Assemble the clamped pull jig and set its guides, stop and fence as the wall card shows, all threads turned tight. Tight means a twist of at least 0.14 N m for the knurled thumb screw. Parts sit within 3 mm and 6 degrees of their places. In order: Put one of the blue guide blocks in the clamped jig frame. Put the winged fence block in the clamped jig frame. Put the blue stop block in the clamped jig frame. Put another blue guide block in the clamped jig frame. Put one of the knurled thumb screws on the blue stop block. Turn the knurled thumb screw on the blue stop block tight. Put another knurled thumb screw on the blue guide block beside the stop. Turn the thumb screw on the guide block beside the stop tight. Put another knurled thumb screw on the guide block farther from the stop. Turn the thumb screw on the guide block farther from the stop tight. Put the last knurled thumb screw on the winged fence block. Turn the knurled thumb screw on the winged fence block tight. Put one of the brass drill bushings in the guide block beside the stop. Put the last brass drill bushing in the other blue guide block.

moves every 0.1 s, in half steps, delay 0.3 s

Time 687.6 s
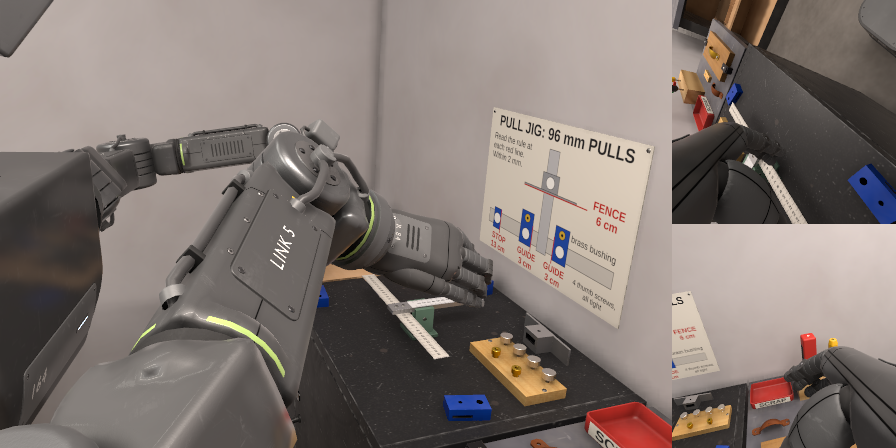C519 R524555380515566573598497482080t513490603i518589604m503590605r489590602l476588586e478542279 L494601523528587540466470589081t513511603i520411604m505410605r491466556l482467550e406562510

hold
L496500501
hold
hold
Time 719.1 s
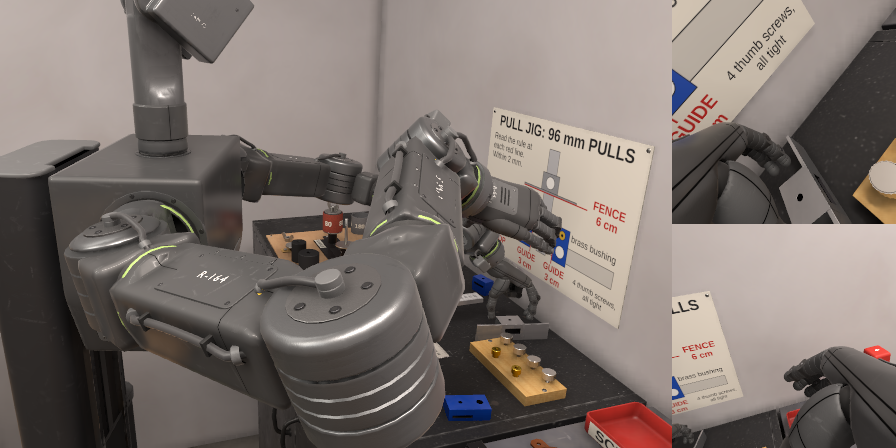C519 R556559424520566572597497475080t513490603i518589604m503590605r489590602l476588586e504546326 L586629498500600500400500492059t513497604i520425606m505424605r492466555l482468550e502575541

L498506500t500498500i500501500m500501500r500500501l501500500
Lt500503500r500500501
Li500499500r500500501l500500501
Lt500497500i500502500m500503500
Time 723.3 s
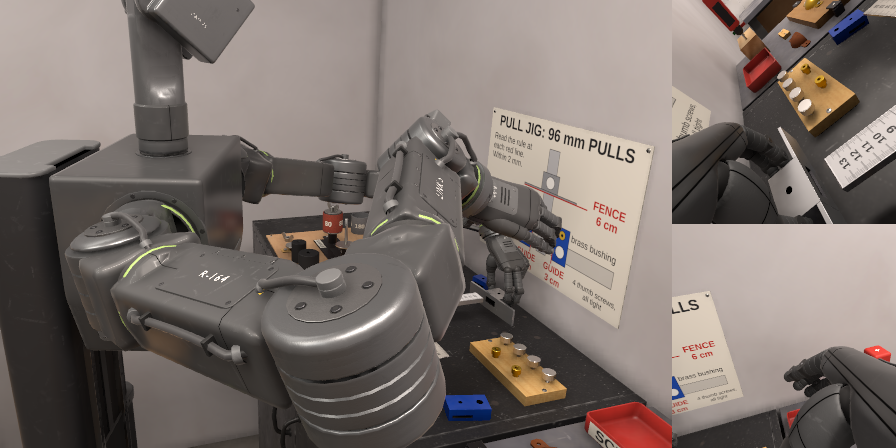C519 R556559424520566572597497475080t513490603i518589604m503590605r489590602l476588586e504546326 L584625511500600500465500594038t513485604i520435605m506434605r492465547l482465542e504575538

hold
L496496499
L492496499502500502500
L488496498
L485496496500500502500
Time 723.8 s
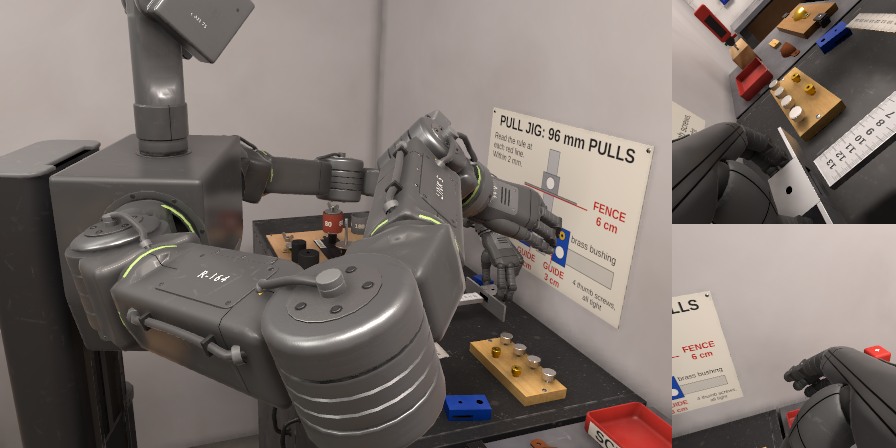C519 R556559424520566572597497475080t513490603i518589604m503590605r489590602l476588586e504546326 L581624512500600500469500595038t513485604i520435605m506434605r492465547l482465542e503575540

L485498494e493492507
L485498494e495494507
L485498494
L487498496
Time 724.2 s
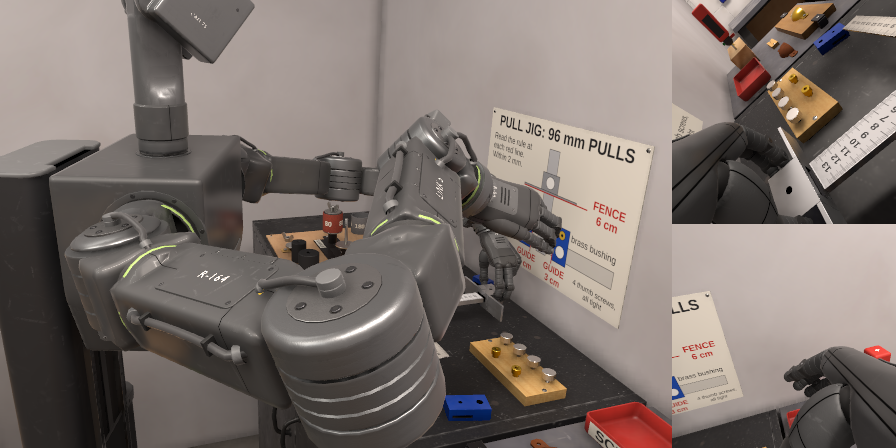C519 R556559424520566572597497475080t513490603i518589604m503590605r489590602l476588586e504546326 L580623511499600501469499595038t513485604i520435605m506434605r492465547l482465542e502575540

hold
hold
hold
hold
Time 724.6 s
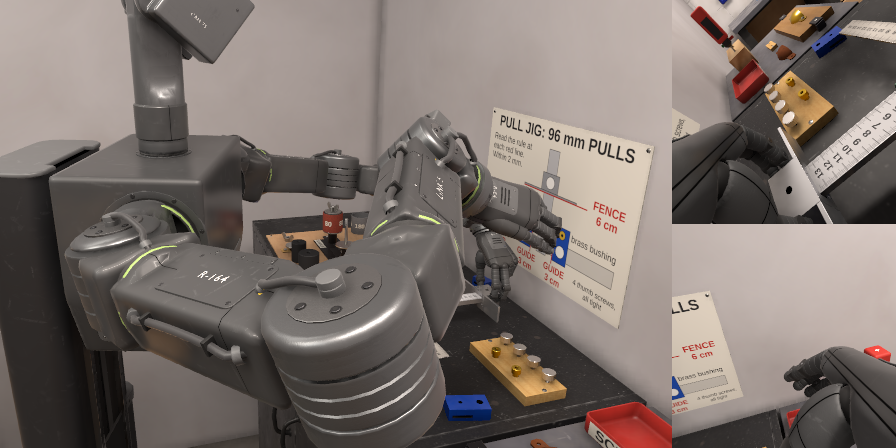C519 R556559424520566572597497475080t513490603i518589604m503590605r489590602l476588586e504546326 L578624511499600500469499595038t513485604i520435605m506434605r492465547l482465542e501574542

L485496494
L468496489
L449496483
L434496478
L423498475
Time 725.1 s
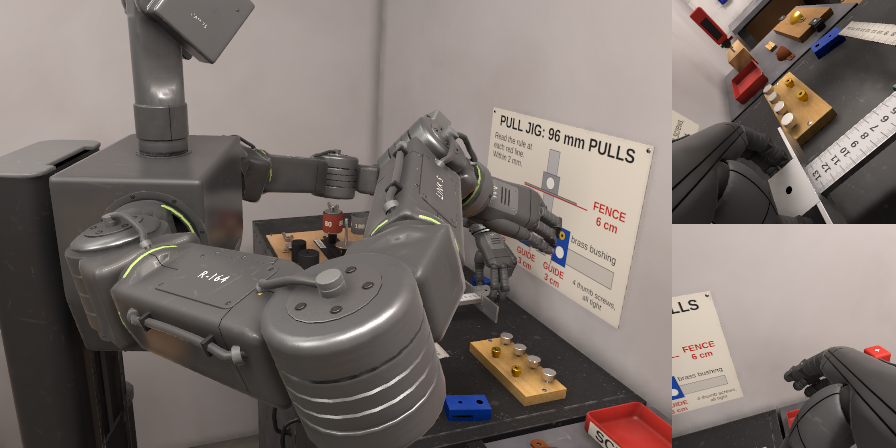C519 R556559424520566572597497475080t513490603i518589604m503590605r489590602l476588586e504546326 L577624510498600500469499595038t513485604i520435605m506434605r492465547l482465542e500574542

L423498475
L434498478
L451498483
L470498490
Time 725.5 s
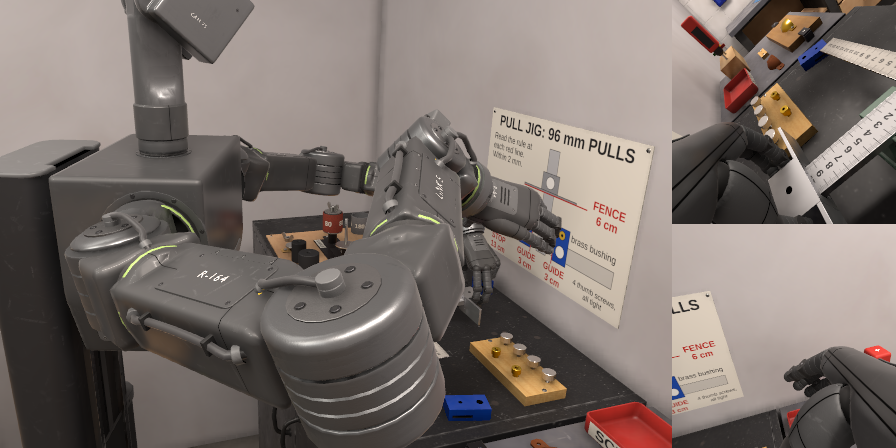C519 R556559424520566572597497475080t513490603i518589604m503590605r489590602l476588586e504546326 L568623507499600501469499595038t513485604i520435605m506434605r492465547l482465542e493574548

L485498496500500502500
hold
hold
hold
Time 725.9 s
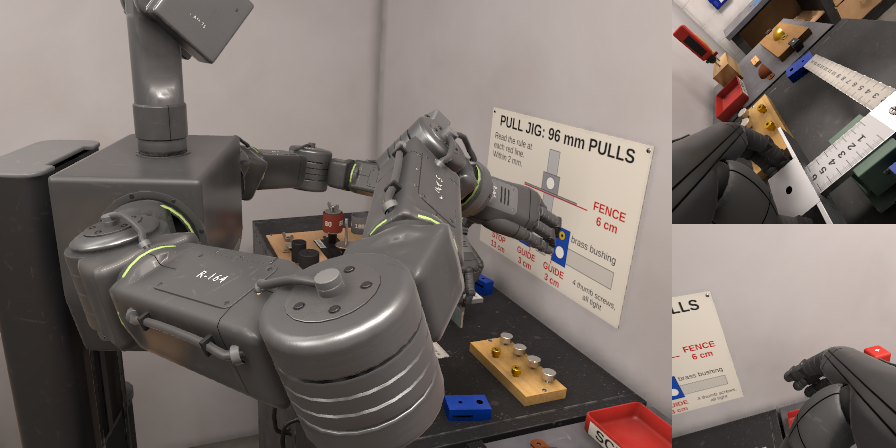C519 R556559424520566572597497475080t513490603i518589604m503590605r489590602l476588586e504546326 L560623505499600501469499595038t513485604i520435605m506434605r492465547l482465542e487573552

L498498498t502483497i499509499m500509498
Lt500501500i500501500m500501500
Li500499500m500499500
Lt500501500i500498500m500498500
Lt500501500i500498500m500498500
Lt500502500i500497500m500497500
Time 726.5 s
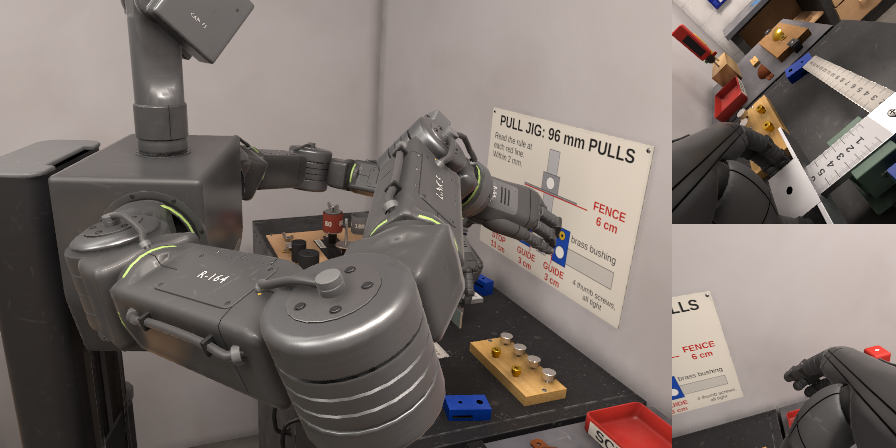C519 R556559424520566572597497475080t513490603i518589604m503590605r489590602l476588586e504546326 L560623505498600501469499595041t513487605i520434605m506434605r492465547l482465542e487573552

Lt500509500i500492500m500493500r500500501l500501503
Lt500507500i500494500r500501505
Li500498500m500497500r500501504l501502505
Ll500501502
L498490498i499500500r500501504l501502503
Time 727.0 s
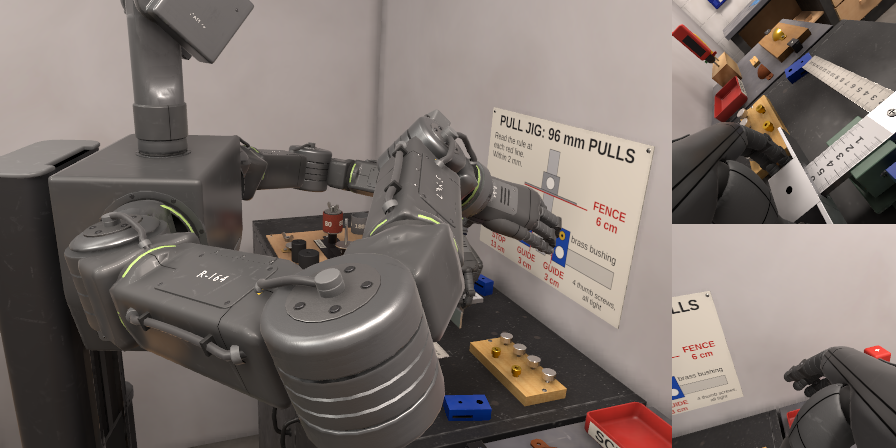C519 R556559424520566572597497475080t513490603i518589604m503590605r489590602l476588586e504546326 L560623505498600501469499595053t513493605i521427606m506428605r492465547l482465544e487573552

L498478498
L500464502502500498500r500500504
L501456506501498494500r500500502l500500501
L510458523504496485500
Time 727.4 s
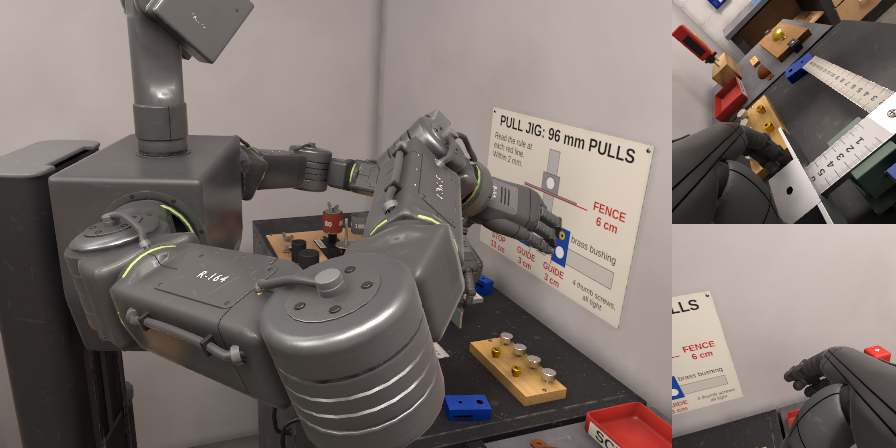C519 R556559424520566572597497475080t513490603i518589604m503590605r489590602l476588586e504546326 L560623505498600501469499595057t513495605i520426606m506426605r492466553l482468548e487573552

L521466545508494471500
L537482571512492458500l500499501
L551498595513490452500e464488518
L561512610513488454500
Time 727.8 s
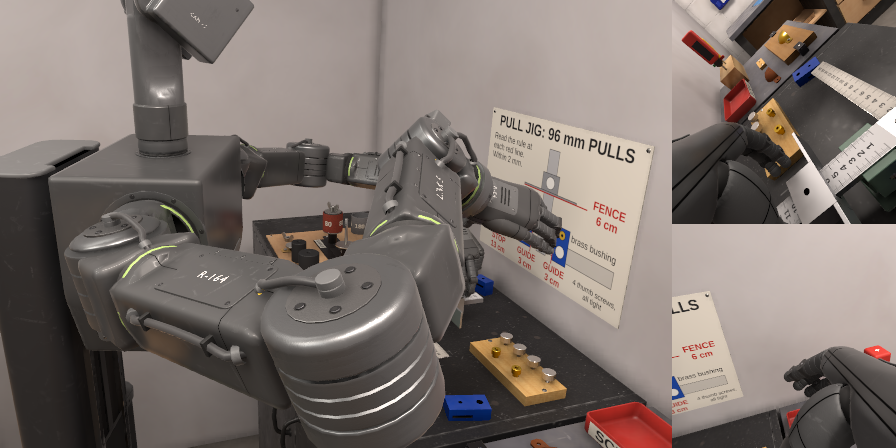C519 R556559424520566572597497475080t513490603i518589604m503590605r489590602l476588586e504546326 L561617507503600502467499595057t513495605i520426606m506426605r492467555l482468549e486571553

L567522619513486464500
L569528621511486476500
L571534619507484491500
L562540604506486499500
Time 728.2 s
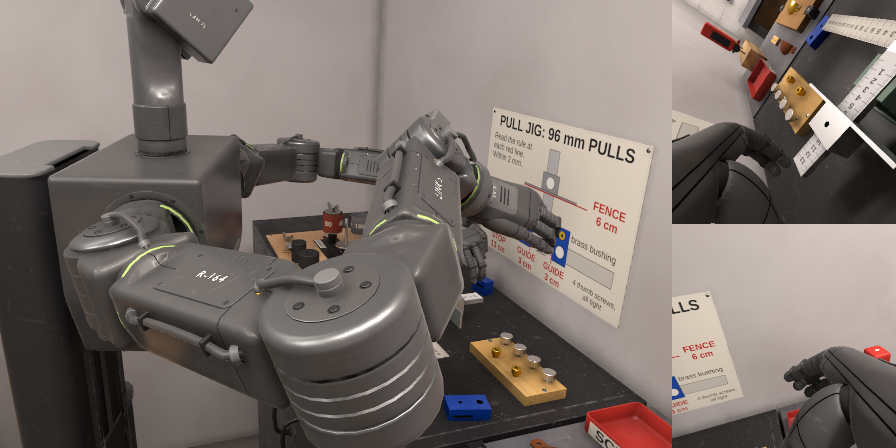C519 R556559424520566572597497475080t513490603i518589604m503590605r489590602l476588586e504546326 L570616522526596509462502593057t513495605i520426606m506426605r492467555l482467550e480569556

L546542578505488503500
L528540550
L514532526
L505522509
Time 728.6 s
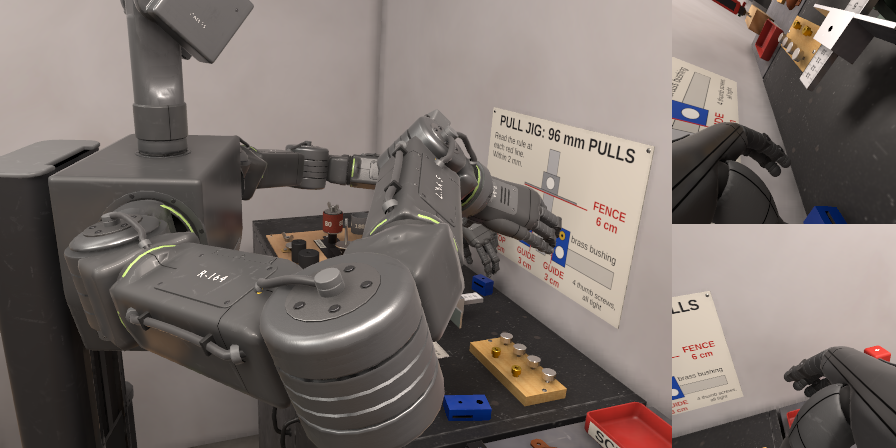C519 R556559424520566572597497475080t513490603i518589604m503590605r489590602l476588586e504546326 L582622540531594514455501589057t513495605i520426606m506426605r492467555l482467550e485572553

L500510502502498500500
hold
hold
hold
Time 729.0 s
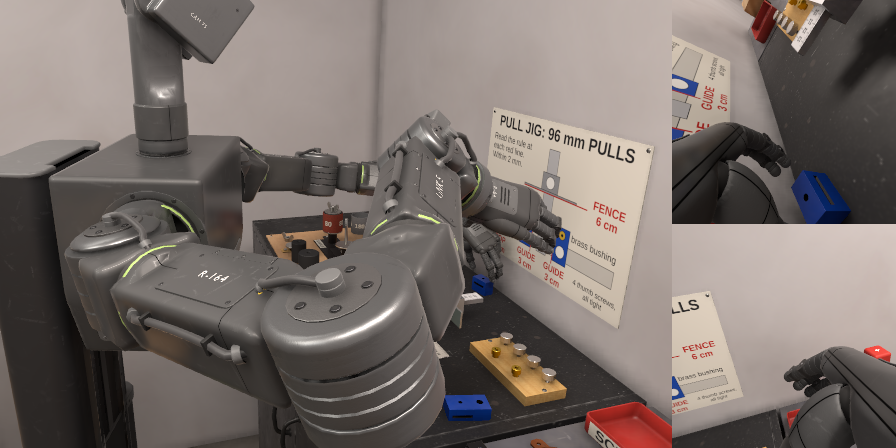C519 R556559424520566572597497475080t513490603i518589604m503590605r489590602l476588586e504546326 L584627545530594516453500588057t513495605i520426606m506426605r492467555l482467550e490575550

hold
hold
hold
L497498496
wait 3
L500508498
L500518498498500498500
